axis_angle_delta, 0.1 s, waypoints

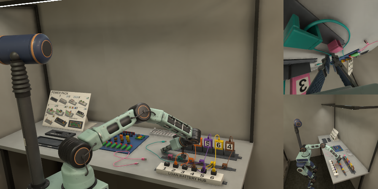R 680 21 872, 14 82 -56, -96 24 11, 10. Base. Camera -588 -906 1644, 73 63 -26, 64 -77 -6

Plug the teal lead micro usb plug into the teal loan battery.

position: 0.0 0.0 0.0; rotation: -0.12 -0.56 -0.82 0.4; gripper: 0.0
base: 0.1 0.0 0.0
